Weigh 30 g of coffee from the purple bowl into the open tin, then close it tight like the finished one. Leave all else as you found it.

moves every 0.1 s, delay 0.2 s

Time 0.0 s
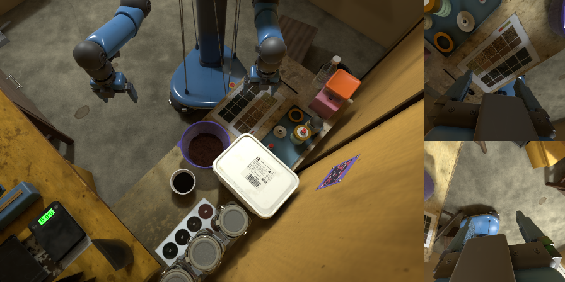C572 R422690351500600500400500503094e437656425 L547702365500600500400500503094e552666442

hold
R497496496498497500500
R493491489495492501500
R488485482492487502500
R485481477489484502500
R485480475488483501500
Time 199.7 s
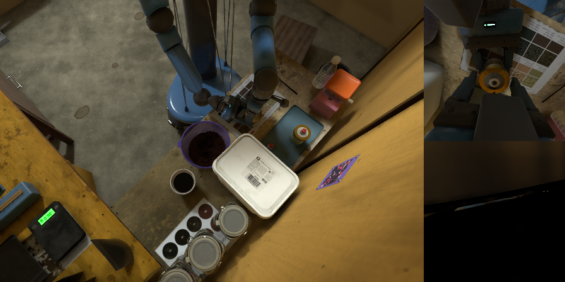C572 R547730352593526472529500596055e456669421 L545720352500600500533500594076e549667432

L500500500500448500500
L500501500500447500500
L500501500500447500500
L500500500501448500500
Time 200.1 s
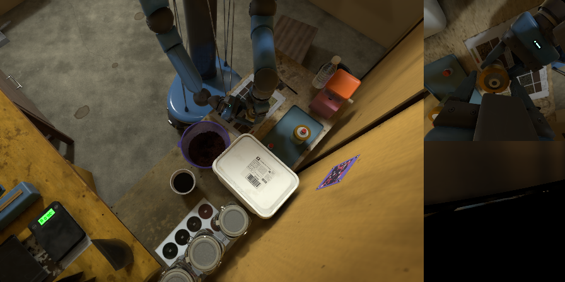C572 R547730352593526472529500596055e456669421 L545721352500600500455500590076e549667432

L500500500501448500500
L500500500500447500500
L500501500500447500500
L500501500500448500500
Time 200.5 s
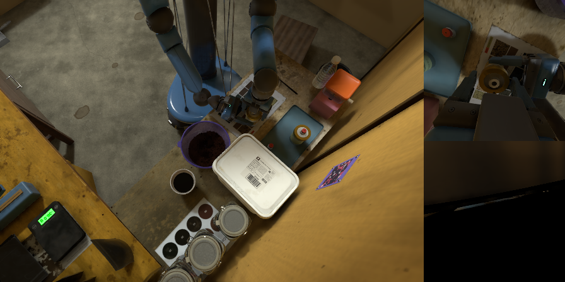C572 R547730352593526472529500596055e456669421 L545721352500600500405500530076e549667432

L500500500500448500500
L500500500500448500500
L500500500500447500500
L500500500500447500500
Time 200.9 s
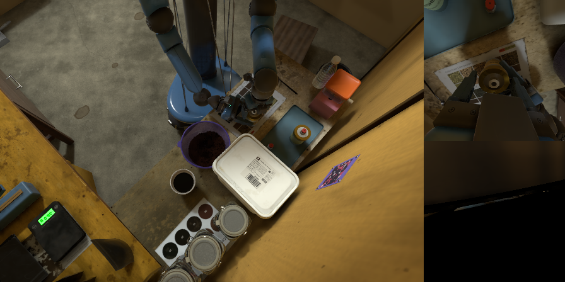C572 R547730352593526472529500596055e456669421 L545721352500600500412500453076e549667432

L500500500500448500500
L500501500500448500500
L500501500500448500500
L501500500500447500500
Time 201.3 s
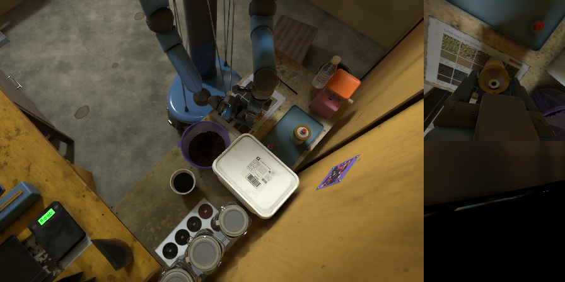C572 R547730352593526472529500596055e456669421 L545721352500600500472500404076e549667432

L501500500500447500500
L500500500500449500500
L500500500500457500500
L500500499500467500500
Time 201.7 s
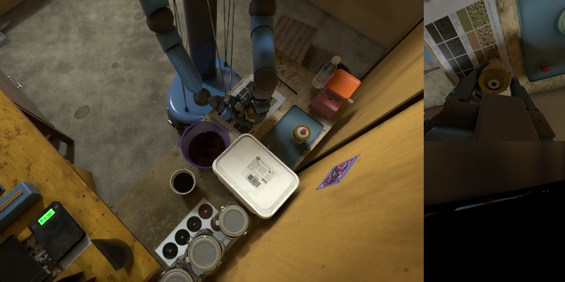C572 R547730352593526472529500596055e456669421 L545721352500600500550500413076e549667432

L500500499500481500500
hold
hold
L500500500500500500460
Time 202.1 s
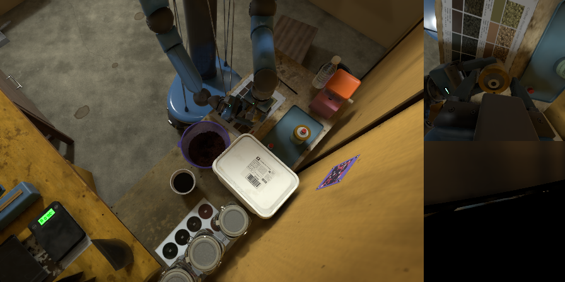C572 R547730352593526472529500596055e456669421 L545721352500600500580500441076e549667432

L500500500500500500460
L500500500500500500460
hold
L500500500500500500460
L500500500500500500490
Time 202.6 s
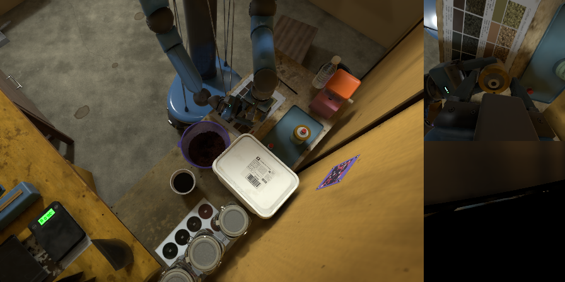C572 R547730352593526472529500596054e456669421 L545721352500600500581500441065e549667432

L500500500500500500490
L500500500500500500490
hold
hold
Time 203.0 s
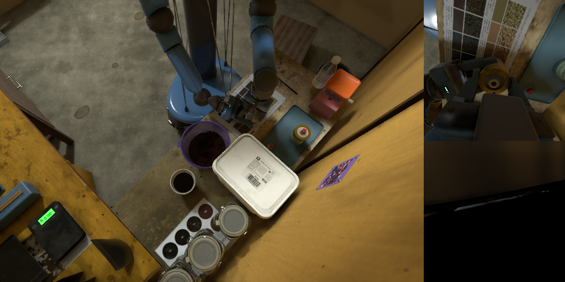C572 R547730352593525472529500596055e456669421 L545721352500600500581500441064e549667432

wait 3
L500500500500515500500
L500500500500530500500
L500500500500541500500
L500500500500548500500
L501500500500551501500
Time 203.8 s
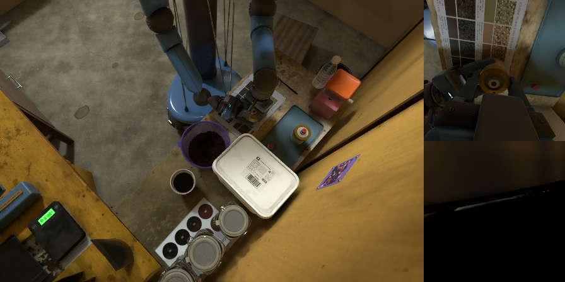C572 R547730352593525472529500596055e456669421 L545721352500600500559500420064e549667432

L501500500500552501500
L500500500500552500500
L500500499499552500500
L500500499499552501500
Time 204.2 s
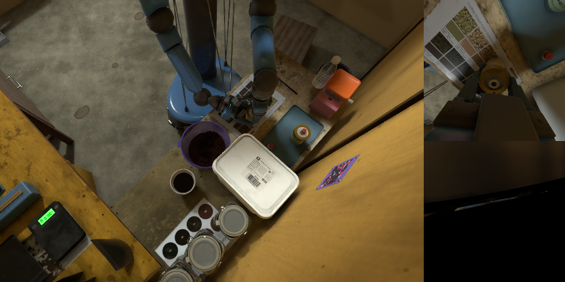C572 R547730352593526472529500596054e456669421 L545721352500600501486501401064e549667432

L500500499500552501500
L500500499500552501500
L500500499499552501500
L500500499499552501500
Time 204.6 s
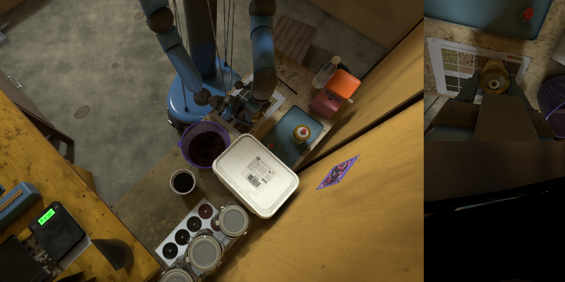C572 R547730352592526472529500596054e456669421 L545722352501600501420501440064e549667431

L499500499500552501500
L499500499500552501500
L499500499500553502500
L499500499500553502500
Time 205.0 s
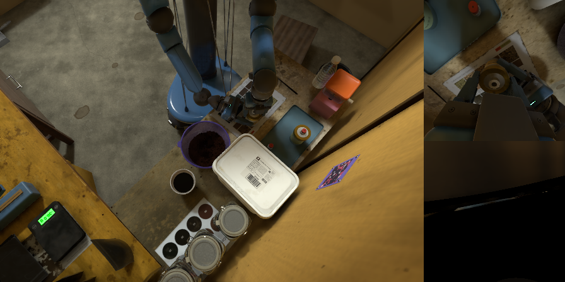C572 R547730351592526472529500596054e456669421 L545722352501600500401501515064e549667432

L499500499500552502500
L499500500500552502500
L499500500501552502500
L499500500501552501500
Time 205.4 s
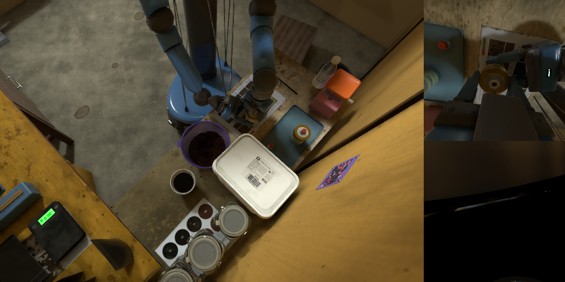C572 R547730351592526472529500596054e456669421 L545722352501600500442501581064e549667432

L499500500501552501500
L499500500501552501500
L499500500501551501500
L500500500501545500500
